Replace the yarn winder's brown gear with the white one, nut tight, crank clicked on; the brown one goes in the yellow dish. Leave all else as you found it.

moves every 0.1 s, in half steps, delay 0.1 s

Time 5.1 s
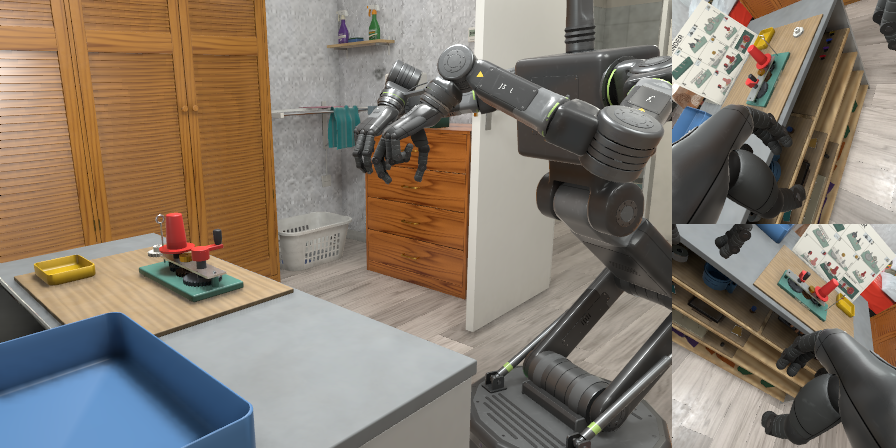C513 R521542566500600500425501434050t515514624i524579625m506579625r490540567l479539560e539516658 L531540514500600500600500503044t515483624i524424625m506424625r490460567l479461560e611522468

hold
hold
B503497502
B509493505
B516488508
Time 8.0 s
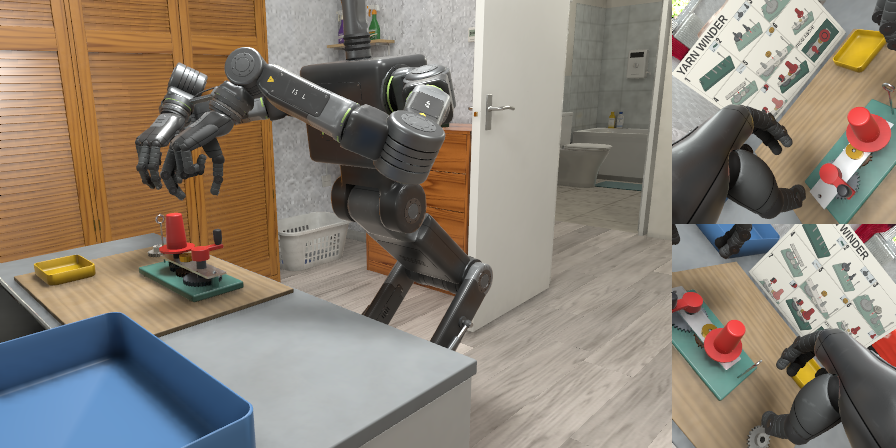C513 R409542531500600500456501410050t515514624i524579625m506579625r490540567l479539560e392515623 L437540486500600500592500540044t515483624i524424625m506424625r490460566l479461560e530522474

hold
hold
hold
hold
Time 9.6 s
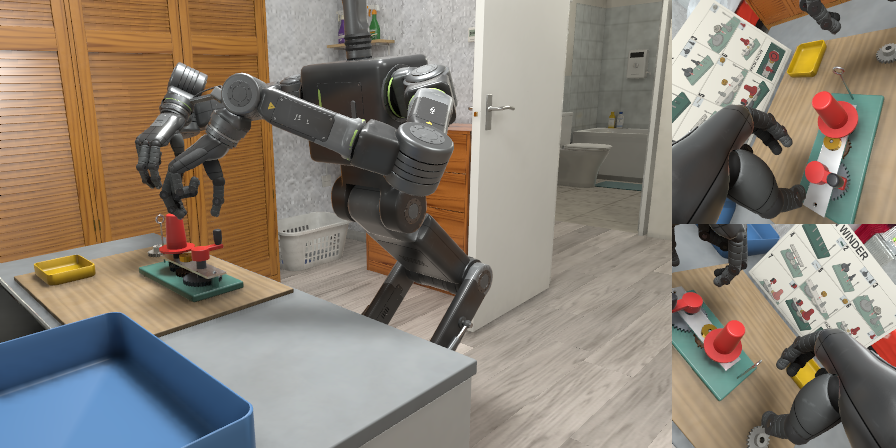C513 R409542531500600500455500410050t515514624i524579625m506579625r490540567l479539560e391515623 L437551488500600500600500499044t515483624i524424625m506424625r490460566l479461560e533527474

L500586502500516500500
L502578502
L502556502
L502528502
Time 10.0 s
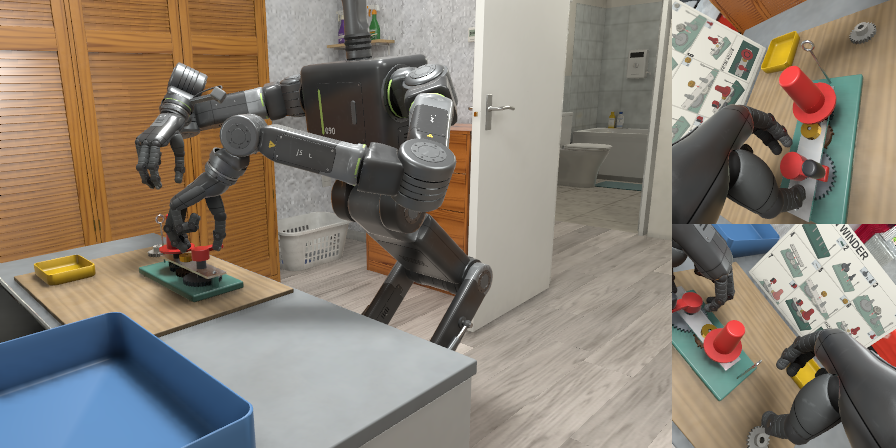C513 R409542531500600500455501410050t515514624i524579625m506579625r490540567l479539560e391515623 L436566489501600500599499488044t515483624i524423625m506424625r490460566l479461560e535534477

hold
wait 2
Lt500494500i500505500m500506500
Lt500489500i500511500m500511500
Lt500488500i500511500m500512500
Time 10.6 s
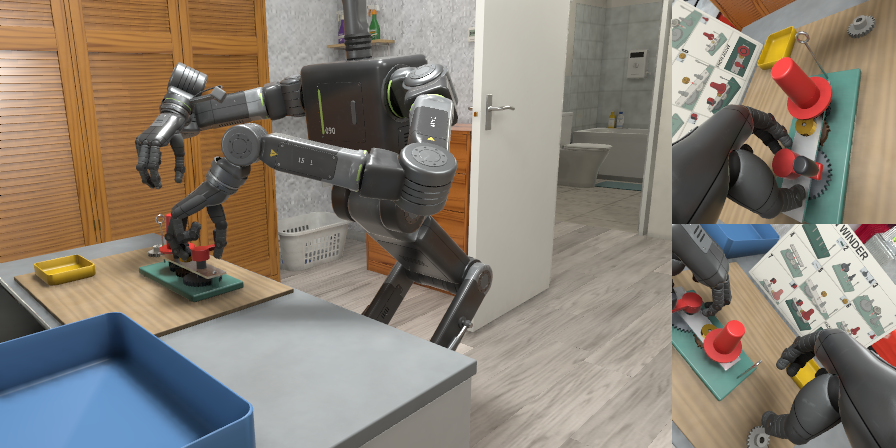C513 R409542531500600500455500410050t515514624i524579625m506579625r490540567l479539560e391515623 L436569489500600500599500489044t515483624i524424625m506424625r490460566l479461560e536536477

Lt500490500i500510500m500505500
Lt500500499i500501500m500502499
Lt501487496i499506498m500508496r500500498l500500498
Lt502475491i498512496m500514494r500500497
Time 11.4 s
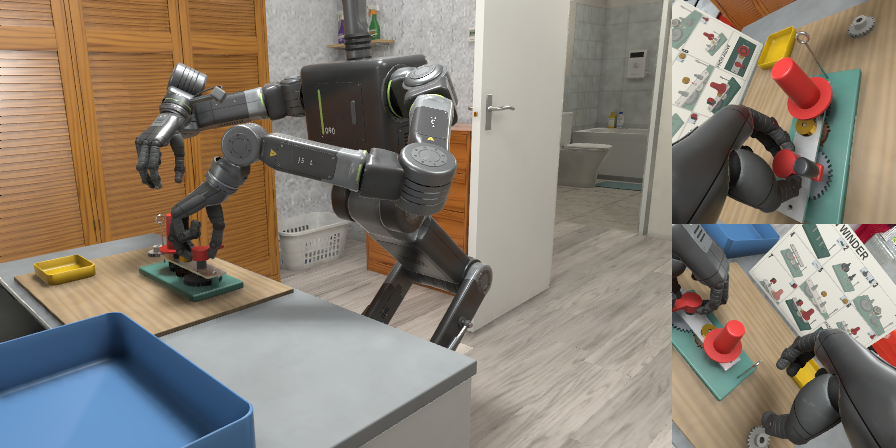C513 R409542531500600500455500410050t515514624i524579625m506579625r490540567l479539560e391515623 L436569489500600500599500489023t515472624i524434625m506434625r490460562l479461556e536536477

L502480502r500500497l501499498
L502476502l500500498
L502476502r500499497l500500498
L504470500500498500500
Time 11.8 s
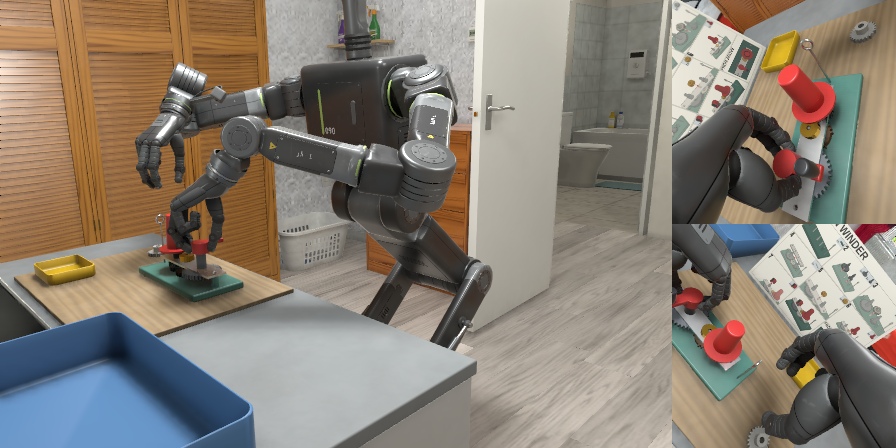C513 R409542531500600500455500410050t515514624i524579625m506579625r490540567l479539560e391515623 L436566489501600500599499489023t515472624i524433625m506433625r490460559l479460554e536535477

L508454500500494502500t503474491i498514496m499515494l500499498
L518462501500484500500r499499499
L526478499500474500500e523488491
L534496498500466500500t502478492i498512496m500512495r500499499l500499499
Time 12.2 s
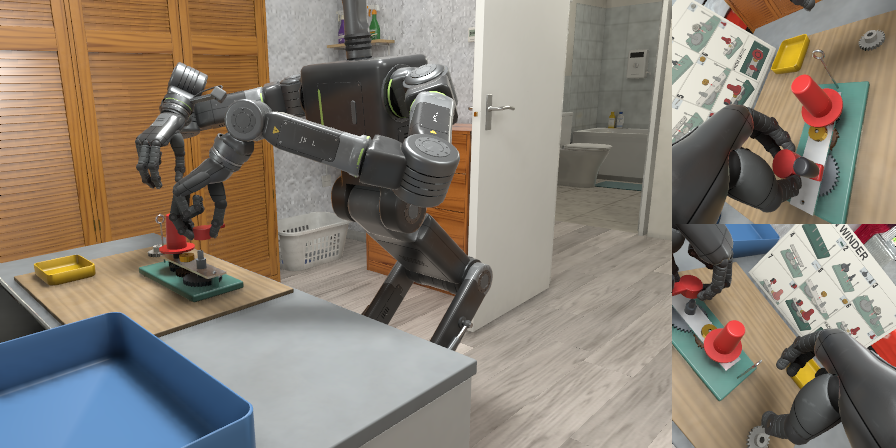C513 R409542531500600500455500410050t515514624i524579625m506579625r490540567l479539560e391515623 L438559489500600500600500494023t515472624i524434625m506434625r490459557l479459552e536532476

L536504496500464500500t502474491i498514496m500514495r500498499
L538508498500464500500t503471489i498515495m500516494
L538506500500464500500t504468487i497517495m500517493
L538506500500462500500
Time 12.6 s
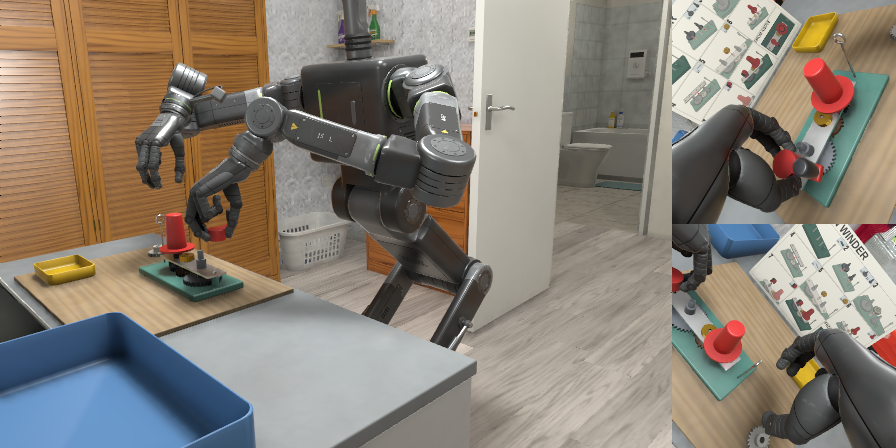C513 R409542531500600500455501410050t515514624i524579625m506579625r490540567l479539560e391516623 L445560488500600500598500518023t515472624i524434625m506434625r490457556l478458551e543532475

L538506500500462500500
R507500490 L538506498500464500500i497517494
R516502473 L538508498500464498500
R527504449 L536508498500462498500t502475491i498513496m500513495
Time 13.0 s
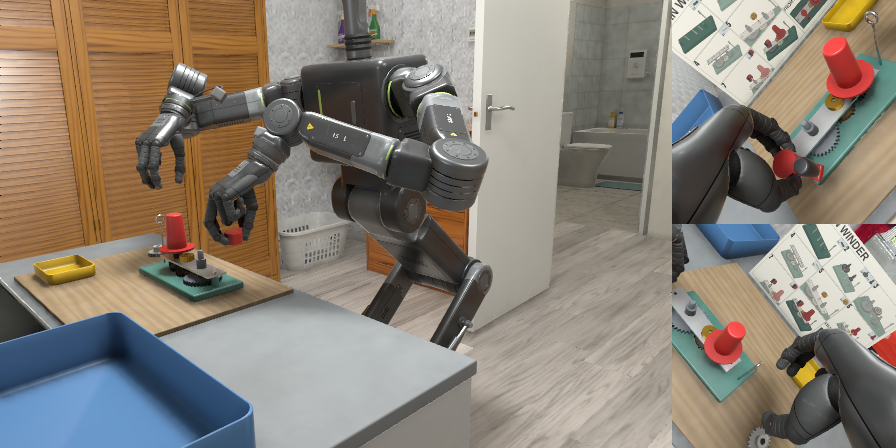C513 R410542529500600500455500410050t515514624i524579625m506579625r490540567l479539560e391516622 L453561487499600500589500546023t516472624i524434625m506434625r490457556l478458551e548534475

R536506432 L536510496500462498500t502476492
R538512422 L538520498500464500500t502477492i498512496m500512495
R536520424 L538534498500464500500i498512496
R530524436 L532556500500470500500
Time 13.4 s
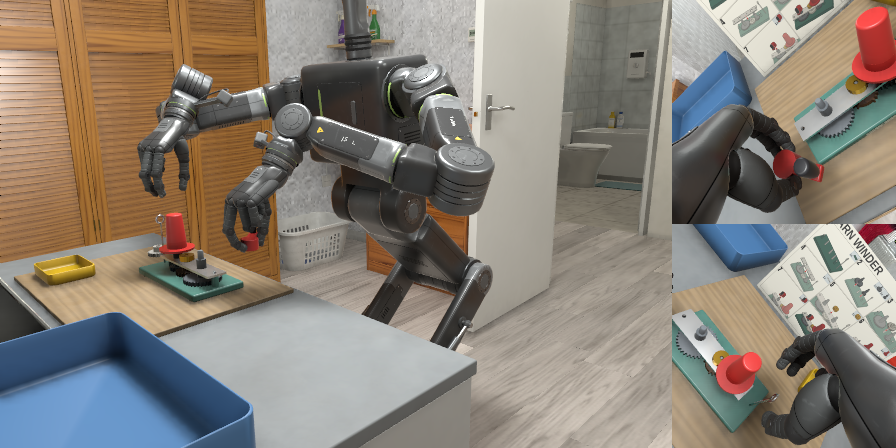C513 R416545515500600501456501410050t515514624i524579625m506579625r490540567l479539560e394516609 L461565486500600500574500567023t516472624i524434625m506434626r490457556l478458551e551536476

R519520453 L518576501498484498500e517526515
R510514472 L506580502498494498500e515524515
R505506488 L500566502
R502502500498500500500 L500540502t502474491i498514496m499514494
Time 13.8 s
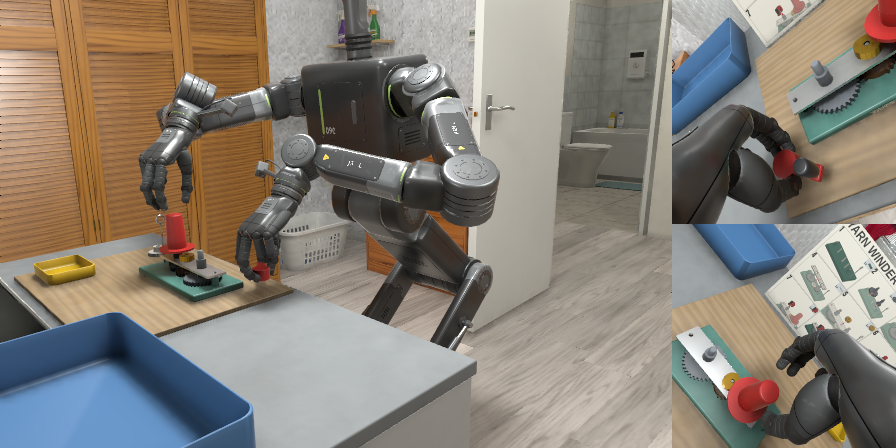C513 R420549506500600501455501410050t515514624i524579625m506579625r490540567l479539560e398517599 L464580486500600500566500575023t516472624i524434625m506434626r490457556l478458551e555541479

hold
L500502502
R500496502 Lt502477492i498512496m500512495
hold
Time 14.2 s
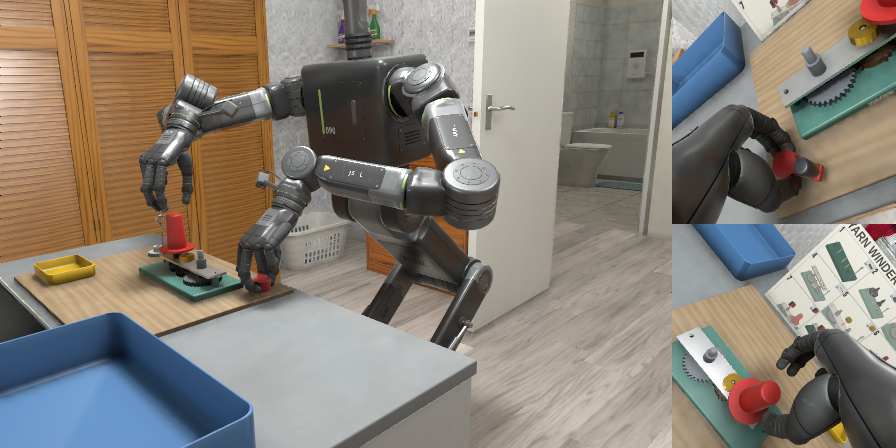C513 R420549506500600500455500410050t515514624i524579625m506579625r490540567l479539560e398518599 L464583486500600500566500575023t515472624i524434625m505434625r490457556l478458551e556543480

R500502502 Lt501482495i499509498m500509497
R502528502 L500500502t500494499i500503500m500503499
R502554502 Lt500501500i500499500m500499500
R500562502 Li500498500
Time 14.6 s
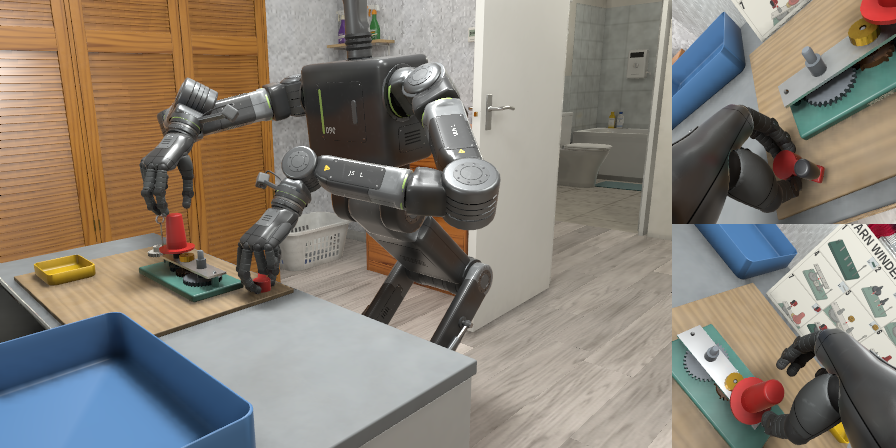C513 R420553506500600500456500410050t515514624i524579625m506579625r490540567l479539560e398519599 L464583486500600500566500575025t515474624i524434626m506434626r490457556l478458551e556543480

R500552502 L500498502t500501500i500497500m500498500
R500530504 Lt500502500i500497500m500497500
L502496502t500505500i500494500m500494500r500501501l500501501
R500498502 L502494502t501510500i499489500m500490500r500501502
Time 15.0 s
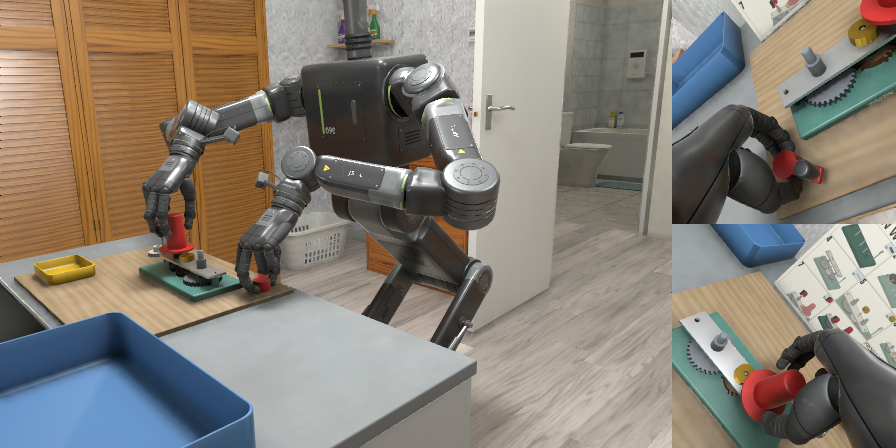C513 R420562506500600500455500410050t515514624i524579625m506579625r490540567l479539560e399524600 L464583486500600500566500575029t515476624i524431625m506431625r490457556l478458551e556543480

L500488502t500507500i499493500m501493500r500502506l501502505
L500462502t500503500r500501504l501501503
L502436504500502500500i500501500l501501506
L507422510500510500500r500502503
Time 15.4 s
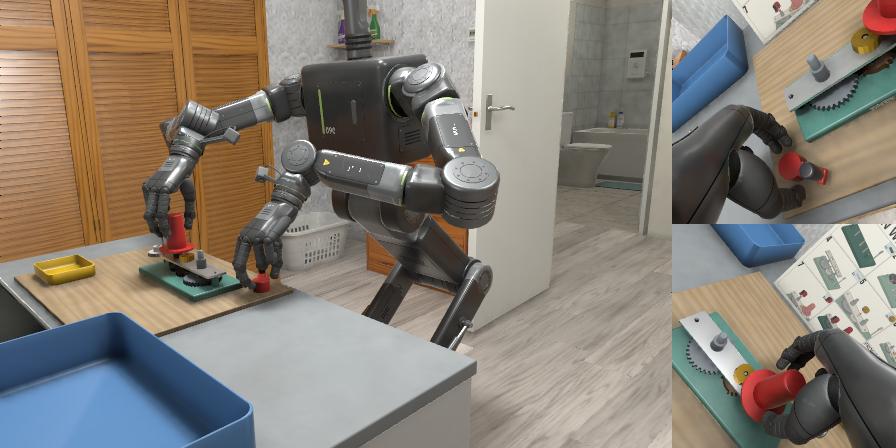C513 R420562506500600500455500410050t515514624i524579625m506579625r490540567l479539560e399524601 L464579486500600500566500575045t515483624i523423625m506423625r490459561l479460555e555542480

L515424517500520500500r500502503l500501504
L523448523500530500500r500501503
L526474530500536500500
L530492532500540500500r500499501
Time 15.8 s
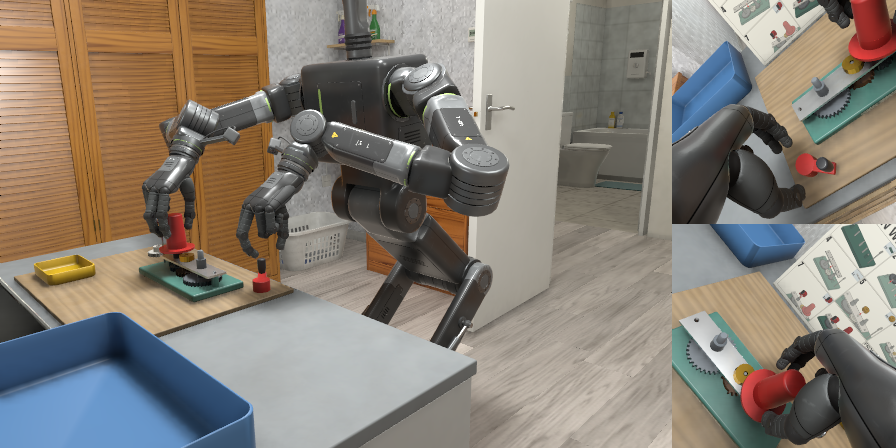C513 R420562506500600500455500410050t515514624i524579625m506579625r490540567l479539560e399524601 L466567489500600500575500566044t515483624i524424625m506423625r490461564l478461559e557537477

L530496532500540500500r500499501e552472497
L528496530500540500500r500499501
L526496530502538500500r500500501
L523498525502532500500
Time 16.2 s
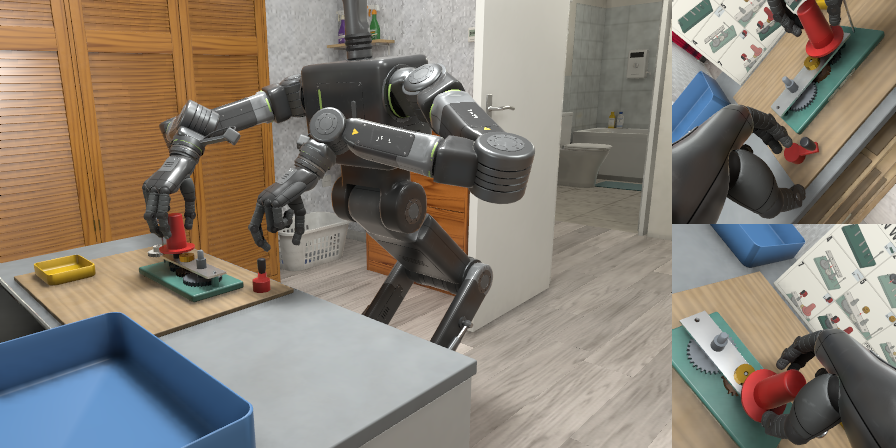C513 R420562506500600500455500410050t515514624i524579625m506579625r490540567l479539560e399524600 L473566495500600499592500540044t515483624i524424625m506423625r490460565l478461559e567532477

L517498521500522500500
L509498513500512500500
hold
hold
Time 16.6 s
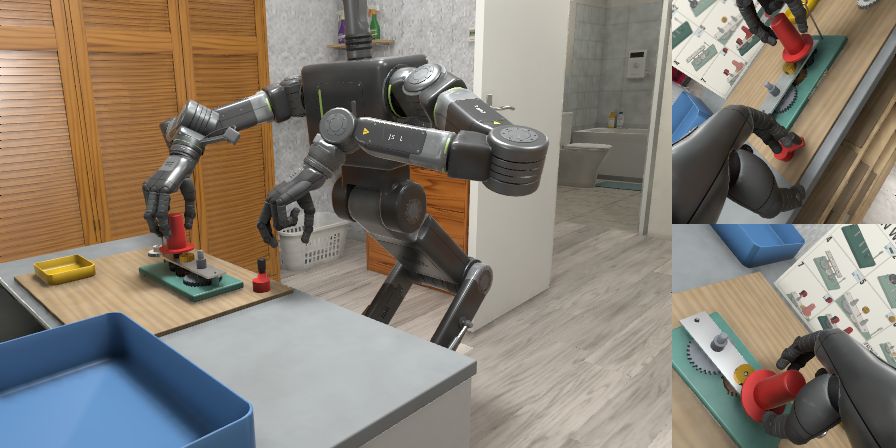C513 R420562506500600500455500410050t515514624i524579625m506579625r490540567l479539560e399524600 L476566498500600500596500527044t515483624i524424625m506423625r490460566l478461559e573529477

hold
hold
hold
R500498504
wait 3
Rt500506500i500495500m500495500
Rt500512500i500489500m500489500
Rt500512500i500488500m500489500
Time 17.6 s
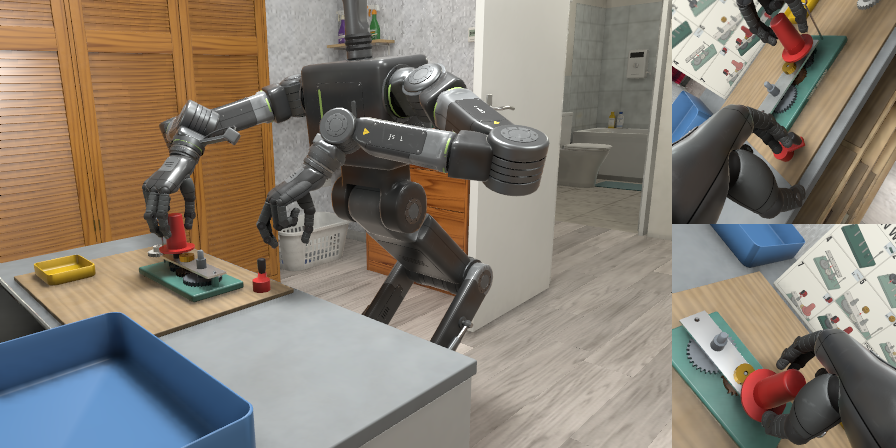C513 R420562506500600500456500410048t515515624i524578625m506578625r490540567l479539560e399524601 L476566498500600500596500527044t515483624i524424625m506423625r490460566l478461559e573529477

Rt500502500i500499500m500499500r500500499
Rt501508498i500497499m500497499r500501498l500500498
Rt501518495i499493498m500493497r500500497
Rt502522494i499489498m500490497r500500497l500500497
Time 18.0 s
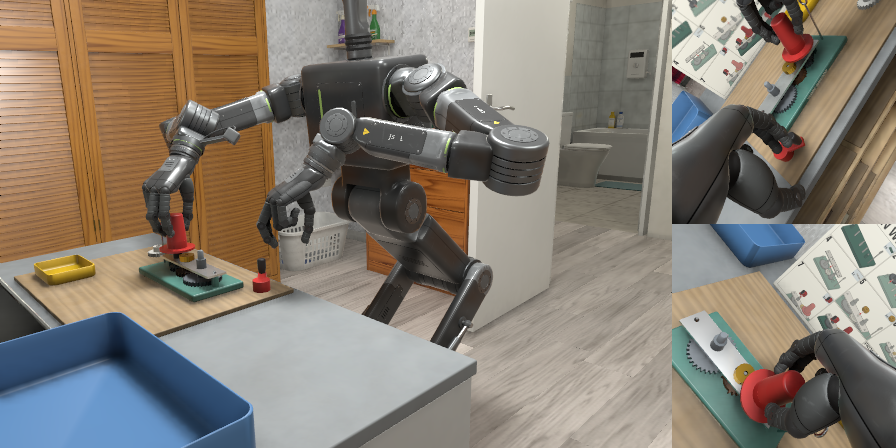C513 R420562506500600500455500410031t515524624i524570625m506571625r490540566l479539559e399524601 L476566498500600500596500527044t515483624i524424625m506423625r490460566l478461559e573529477

Rt501519495r500500497
R500484502t502520494i498488497m500488496r500500497l501500497
R498458500t502521494i498487497r500500497
R483452483500508500500r500500497l500501498
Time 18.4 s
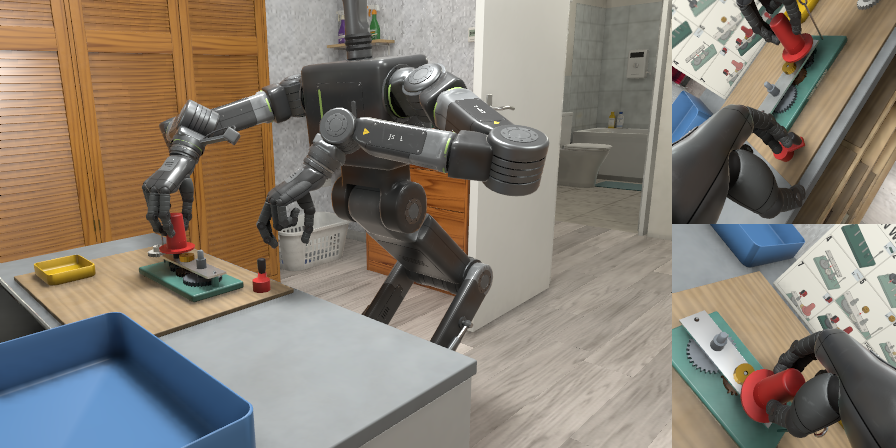C513 R420562506500600500455500410028t515527624i524569625m506570625r490540562l479539556e399524601 L476566498500600500596500527044t515483624i524424625m506423625r490460566l478461559e573529477

R458470456500522500500r500500497l500500498e516486459
R440496433500532500500
R432510424500536500500t502522493r499501498l500501498
R434522426498538502500 L498498502
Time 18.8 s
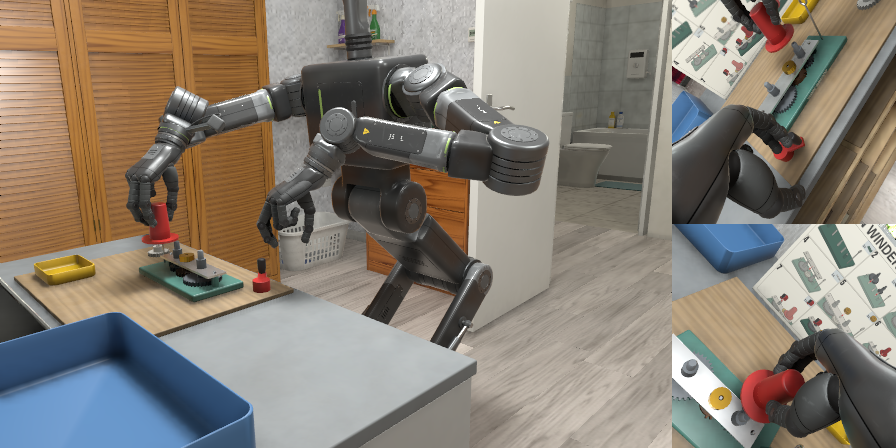C513 R413556498501600501444501417027t515526624i524569625m506569625r491540559l479540553e402520593 L476566498500600500596500527044t515483624i524424625m506423625r490460566l478461559e573529477

R440538435498538502500
R457558454498530502500r500501499l500501499
R475576477498522502500
R490578493498514502500
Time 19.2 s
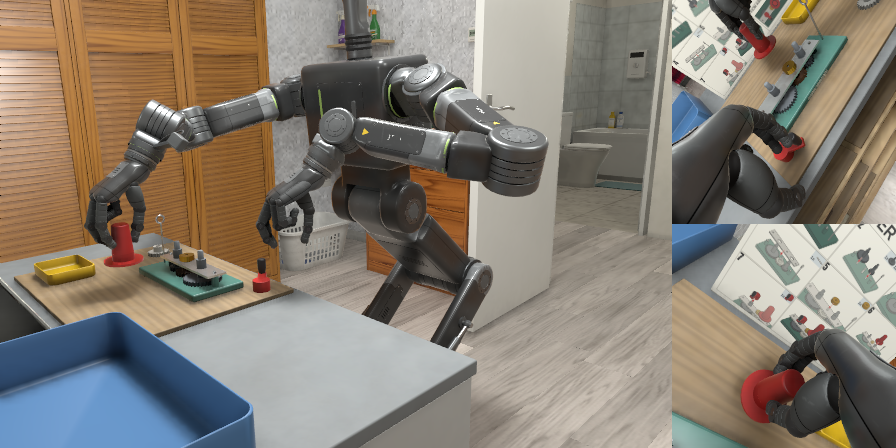C513 R401563485501600501426501433027t515526624i524569625m506569625r490541557l478541552e410520581 L476566498500600500596500527044t515483624i524424625m506423625r490460566l478461559e572529477

R498562502r500502499
R500536504
R502516504
hold
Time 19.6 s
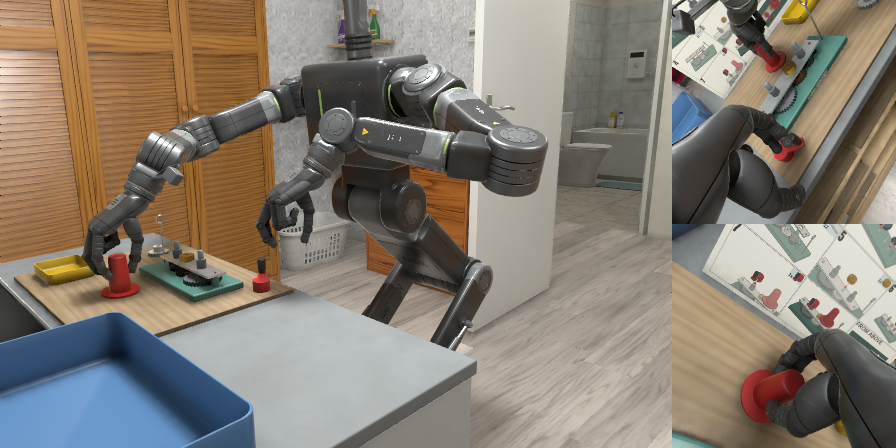C513 R399576484500600500422500437027t515526624i524569625m506569625r490543556l478542551e413525579 L476566498500600500596500527044t515483624i524424625m506423625r490460566l478461559e572529477

hold
R500502502t501511497i499494498m500494498
Rt500499500i500499500m500499500
Ri500501500m500501500
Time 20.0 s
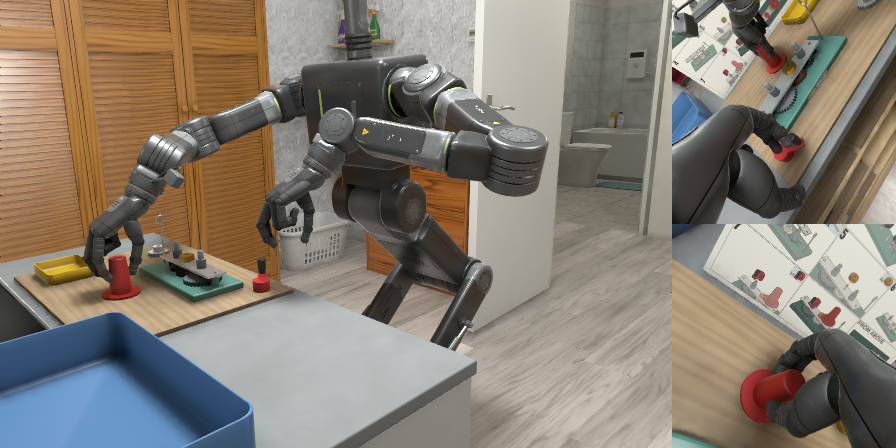C513 R399576484500600500422500437028t515526624i524569625m506569625r490543556l478542551e413526580 L476566498500600500596500527044t515483624i524424625m506423625r490460566l478461559e573529477

R502500502t500499500i500502500m500502500
R502498502t500499500i500502500m500502500
R500490502t500498500i500503500m500503500
R500466502t500498500
R504440504t500498500r500499501l500500501
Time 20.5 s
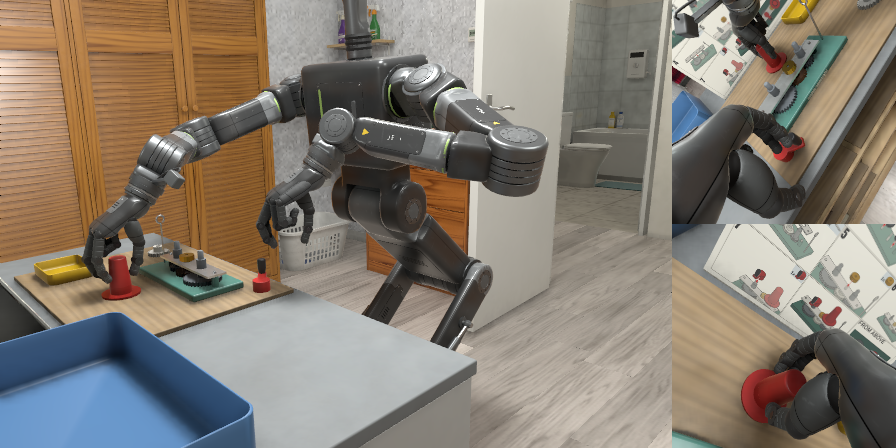C513 R400576484500600500422500437034t515523624i524572625m506572625r490543556l478542551e413526579 L476566498500600500596500527044t515483624i524424625m506423625r490460566l478461559e573529477

R521426515t500498500m500499500r500498504l500500503
R544430531500498500500m500499500r500499503l500499503
R570454544500494500500r500499506l501498505
R589478555500490500500r500499505l500499503
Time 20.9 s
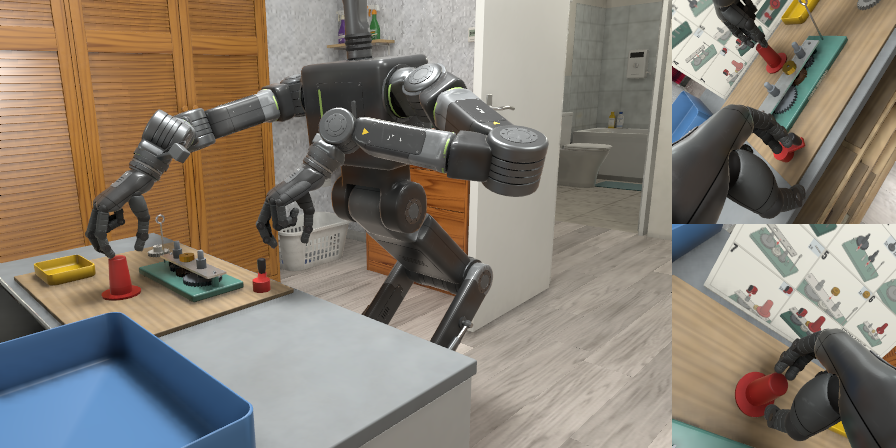C513 R404564486500600500422499437037t515521624i524573625m506573625r490541559l478541554e410520581 L476566498500600500596500527044t515483624i524424625m506423625r490460566l478461559e573529477

R597496559502490498500r500500504l500500503
R593502557502492498500m500501501r500500502l500500502
R566518540502494498500r500500502
R535532522e506528506
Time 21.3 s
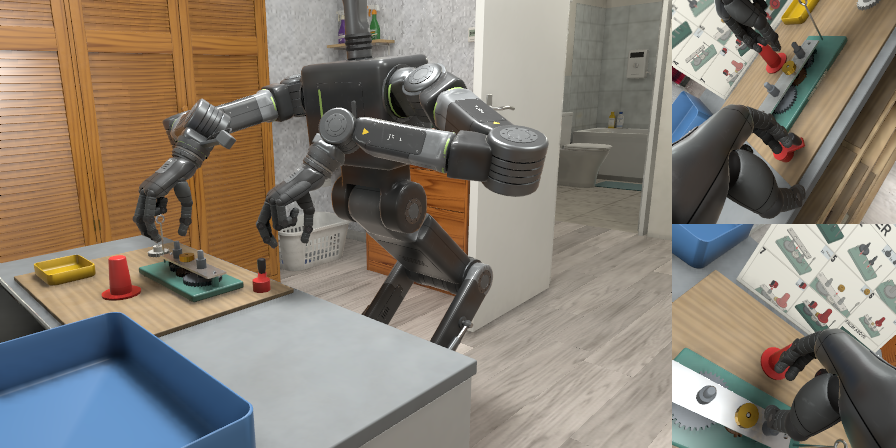C513 R422561497500600499426499432037t515521624i524573625m506573625r490541564l478540558e406522586 L476566498500600500596500527044t515483624i524424625m506423625r490460566l478461559e573529477

R513528511l501500501 L500498502
R504512504
Rl500499501
Rl500499501
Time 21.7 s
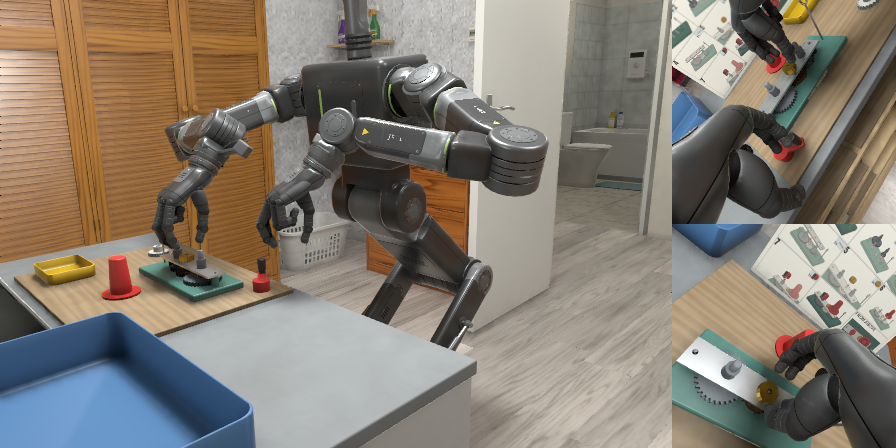C513 R427566499500600500427500431038t515521624i524573625m506574626r490541566l479540559e407525587 L476566498500600500596500527044t515483624i524424625m506423625r490460566l478461559e573529477

hold
R500506502t500501500i500498500m500498499
R498518500t501506499i499496499m500495498r500500499l500500499
R498528502t500501500i500499499m500498499r500499500l501500500
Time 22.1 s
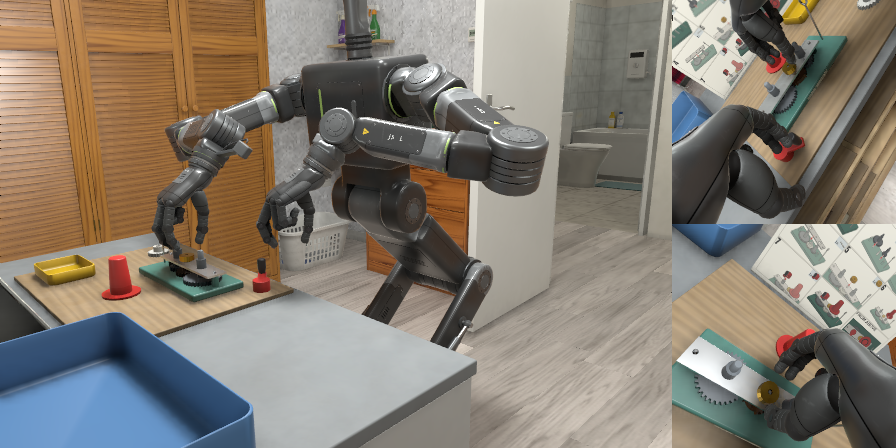C513 R426567499500600500427500431036t515521624i524572625m506573625r490541566l479539560e407525587 L476566498500600500596500527044t515483624i524424625m506423625r490460566l478461559e573529477

R498526506i500501500m500501500
R499520516t500497501m500502501r500500501
R500510530
R507502526
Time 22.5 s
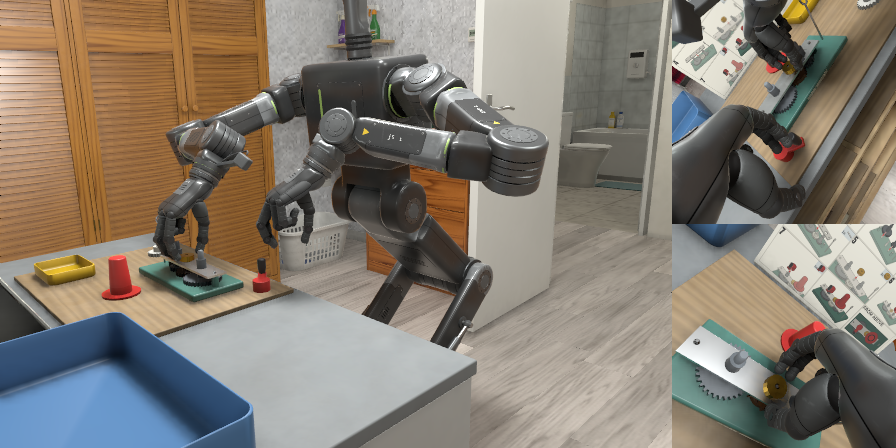C513 R426572501500600500427500431035t515522624i524572625m506572625r490540566l479539560e407528588 L476566498500600500596500527044t515483624i524424625m506423625r490460566l478461559e573529477

R514500507
R523500487i499494500
R529500478i499493499
R535498480500498500500i499492499
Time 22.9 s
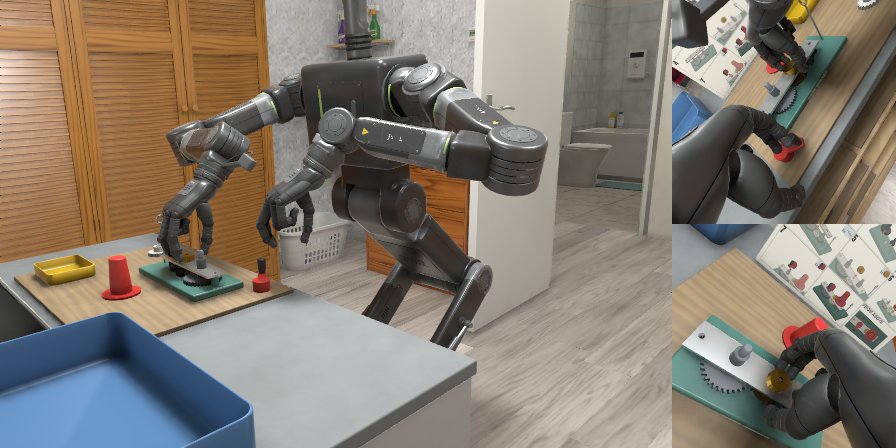C513 R428573501500600500427500432039t515521624i524576626m506574626r490540566l479539560e407528588 L476566498500600500596500527044t515483624i524424625m506423625r490460566l478461559e573529477

R543498486
R515498481i501500500m501493499e509480476
R466498460i501502500m500491498e503470478
R440496463
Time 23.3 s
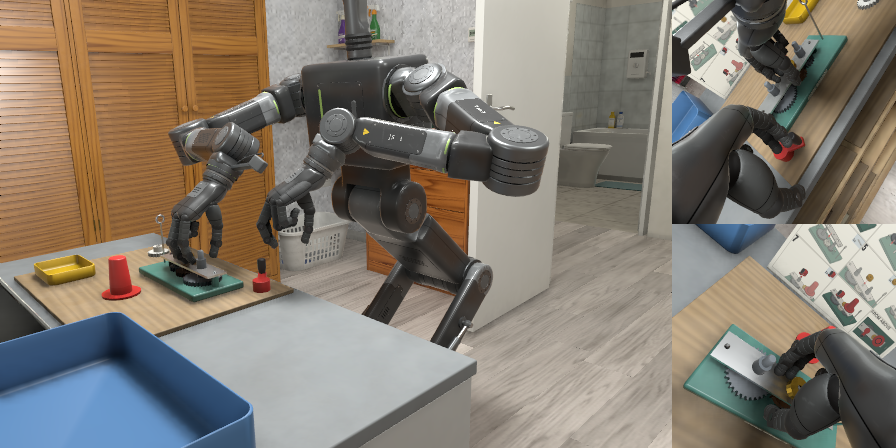C513 R432573496500600500428500431035t515521624i524570625m507573626r490540566l479539560e410527583 L476566498500600500596500527044t515483624i524424625m506423625r490460566l478461559e573529477

R460498498m500499500
R480496529m500502500
R480496537
R468498530t495501499m500501500
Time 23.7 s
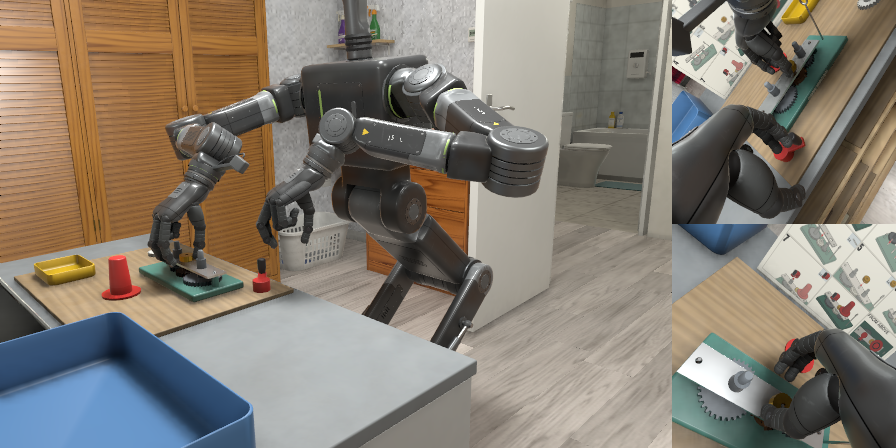C513 R425573495500600500428500431037t520520625i524572625m506572625r490540566l479539560e408524584 L476566498500600500596500527044t515483624i524424625m506423625r490460566l478461559e572529477

R459498518t493503499
R479498519t493506499
R524498535t497508499
R554498535t500504500
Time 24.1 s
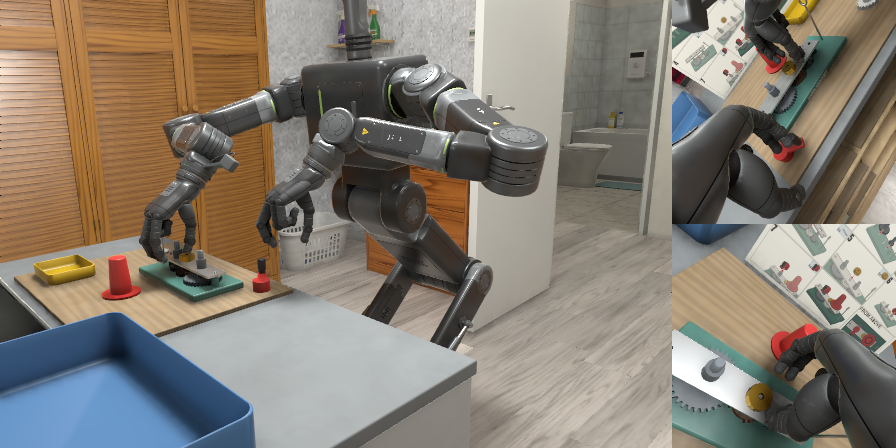C513 R421573500500600500428500431036t513521624i524572625m506572625r490540566l479539560e405524589 L475566498500600500596500527044t515483624i524424625m506423625r490460566l478461559e572529477

R547498511t502500500
R533498486
R531498476
R535498480i499493500
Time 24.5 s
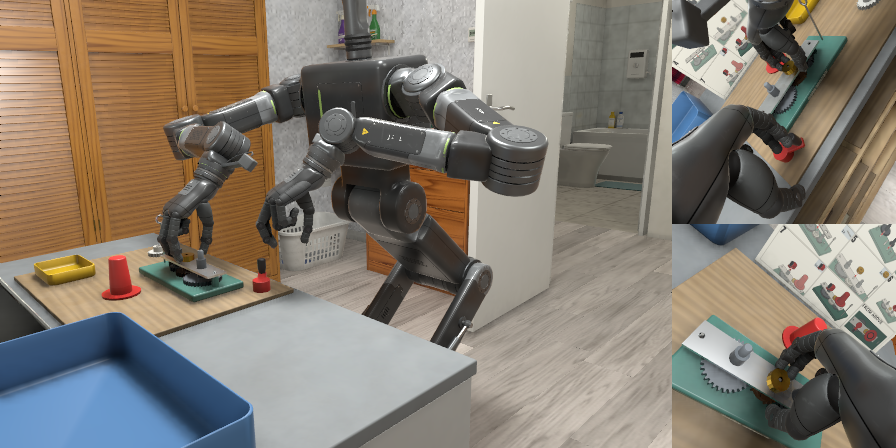C513 R428573501499600500427500431038t514522624i524576625m506575625r490540566l479539560e406525588 L476566498500600500596500527044t515483624i524424625m506423625r490460566l478461559e573529477

R541498486
R515498479i500499500m501492499
R464498458i500501500m500490499e513498485
R440498465m500495499
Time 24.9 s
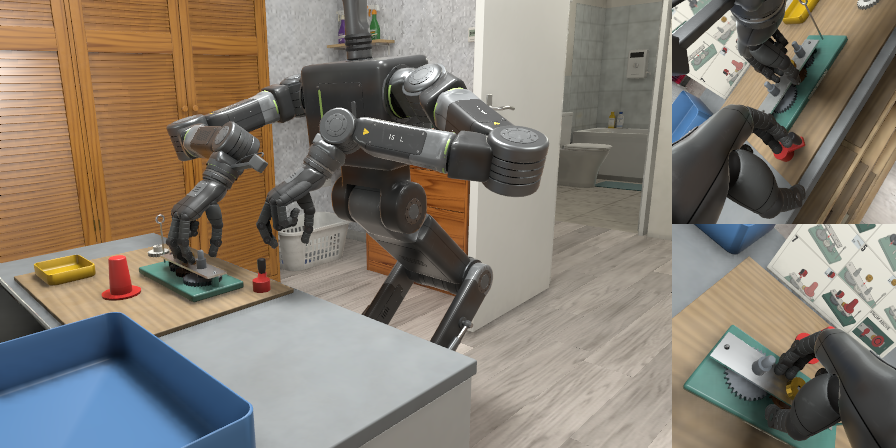C513 R432573496500600500428500431035t514522624i524571625m507573625r490540566l479539560e410525583 L476566498500600500596500527044t515483624i524424625m506423625r490460566l478461559e573529477

R458498498m500501500
R480498529
R480496537
R468498530t496501500
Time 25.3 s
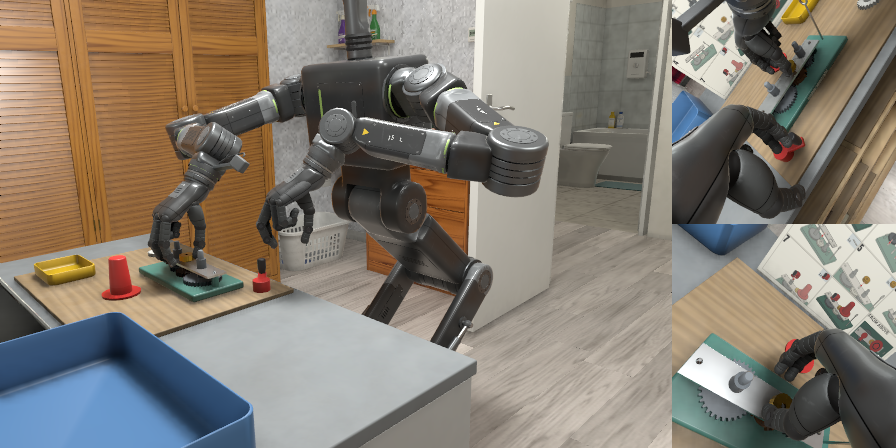C513 R425573495500600500428500431036t519520624i524572625m507572625r490540566l479539560e409524584 L476566498500600500596500527044t515483624i524424625m506423625r490460566l478461559e572529477

R457500518t494503500
R477500519
R522498535t497508500
R554498535t500503500
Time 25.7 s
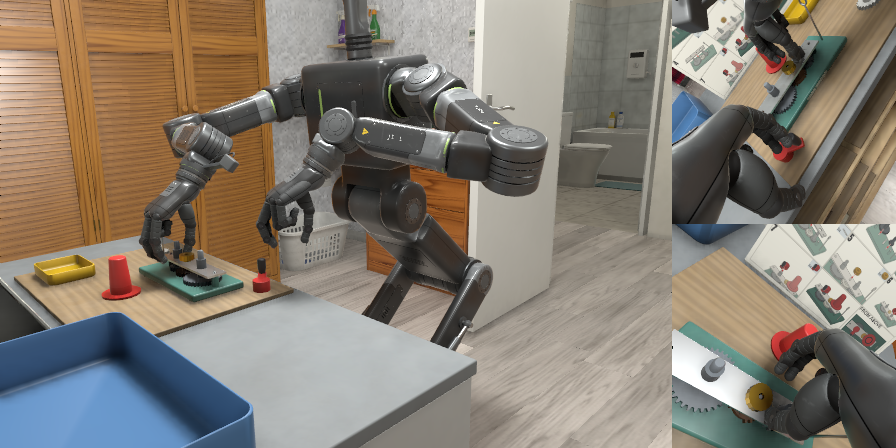C513 R420573500500600500428500431036t513521624i524572625m507572625r490540566l479539560e405524589 L476566498500600500596500527044t515483624i524424625m506423625r490460566l478461559e572529477

R547496511t501500500
R535498486t502499500
R531498476
R535498480i500493499
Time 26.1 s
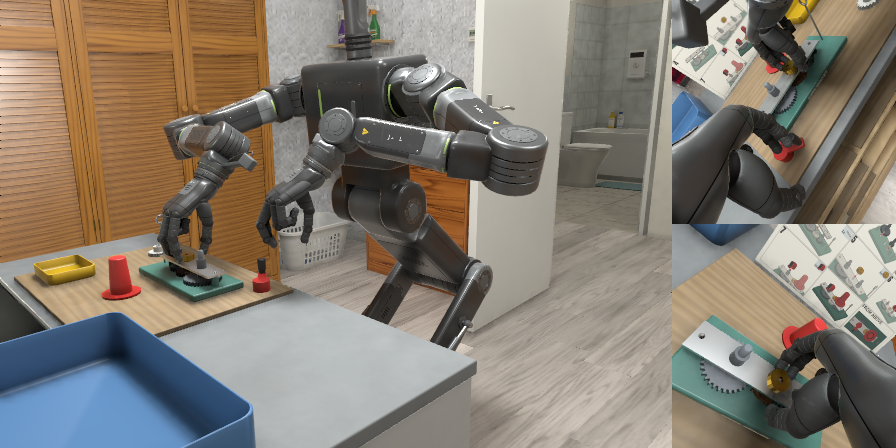C513 R428573501499600500427500431039t515522625i524576626m506575626r490540566l479539560e406524588 L476566498500600500596500527044t515483624i524424625m506423625r490460566l478461559e573529477

R541498488e521510475
R515498481i500499500m500492499
R464498458i500501500m499491498
R440496463m499494499
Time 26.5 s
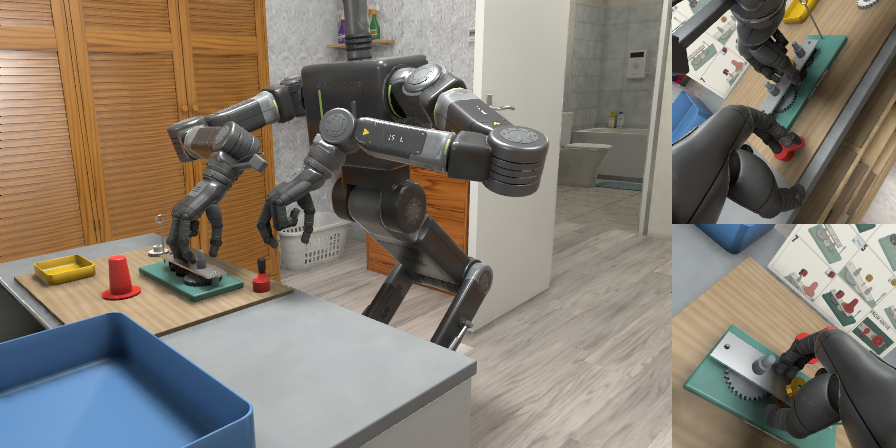C513 R432573496500600500428500431035t515522625i524571625m507573626r490540566l479539560e410525583 L476566498500600500596500527044t515483624i524424625m506423625r490460566l478461559e573529477

R458498498i500501500m500500499
R478498529m500502500
R480498537
R468498530t496501499
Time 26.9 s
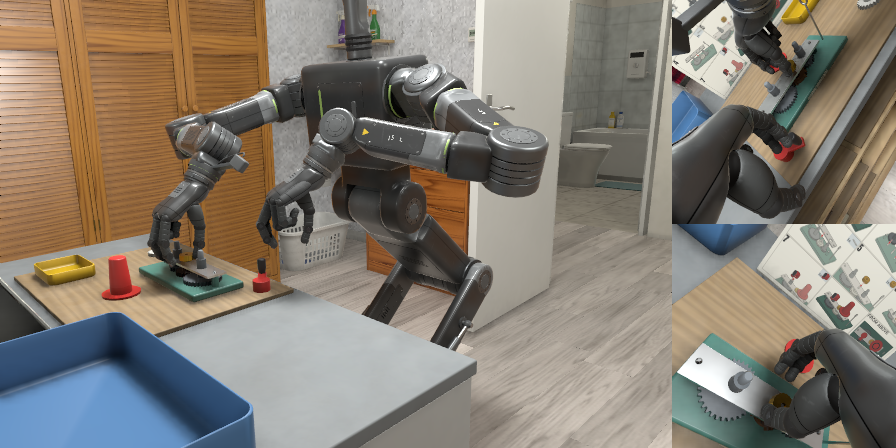C513 R425572495500600500428500431036t520520625i524572625m506571625r490540566l479539560e408524584 L476566498500600500596500527044t515483624i524424625m506423625r490460566l478461559e572529477

R459498518t493503499
R479498519t493506499
R522498535t496508499
R554498535t500503499
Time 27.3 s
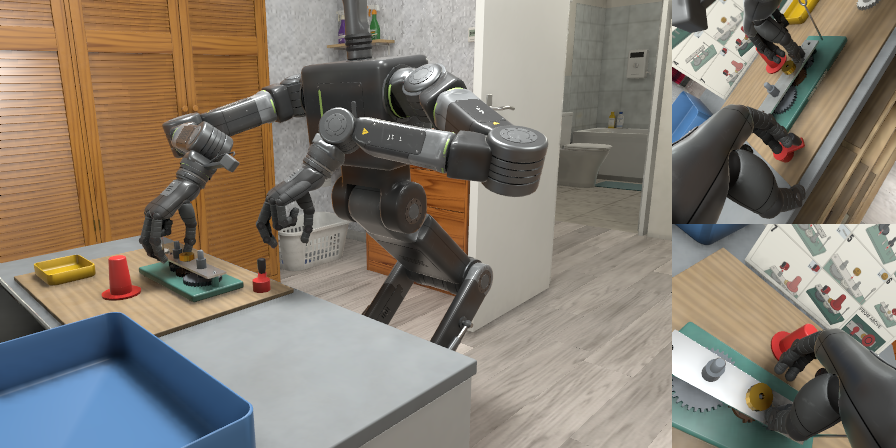C513 R421572500500600500428500431036t513521624i524572625m506572625r490540566l479539560e405524589 L475566498500600500596500527044t515483624i524424625m506423625r490460566l478461559e572529477

R547498511t502500500
R535498486e521508475
R531500476e524508469
R535498480i500493499e524506471
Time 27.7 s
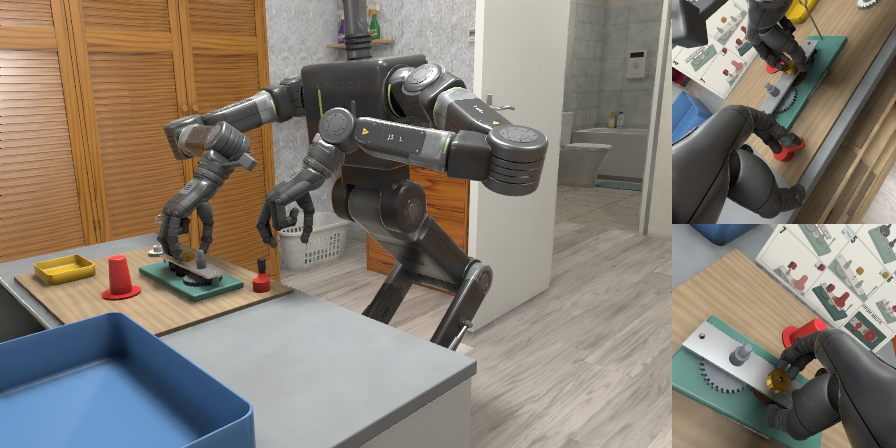C513 R428572501500600500427500431039t514522624i524576626m505575625r490540566l479539560e406525588 L476566498500600500596500527044t515483624i524424625m506423625r490460566l478461559e573529477

R539498488
R534498494i500499500m501492499
Ri500501500m501490498
Rm500492498
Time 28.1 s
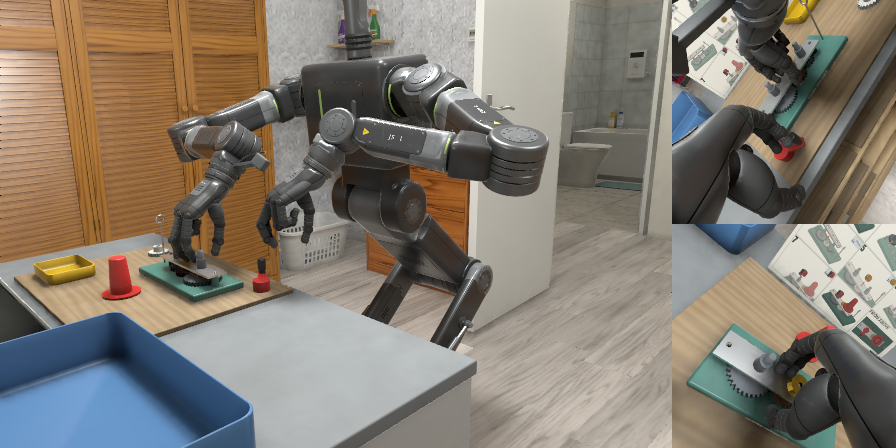C513 R435572498500600500428500431036t514522624i524571625m507574626r490540566l479539560e410525583 L476566498500600500596500527044t515483624i524424625m506423625r490460566l478461559e573529477

Rm500495499
Rm500498500
R494498498
R465498476m499500500
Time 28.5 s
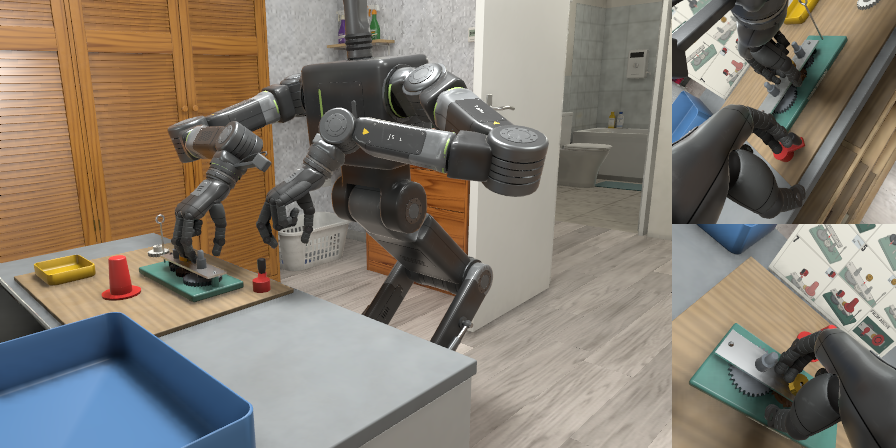C513 R435573498500600500428500431034t514522624i524572625m507569624r490540566l479539560e410526583 L476566498500600500596500527044t515483624i524424625m506423625r490460566l478461559e573529477

R436498456m499501500
R443496479m499503501
R471496514m500503501
R484496535
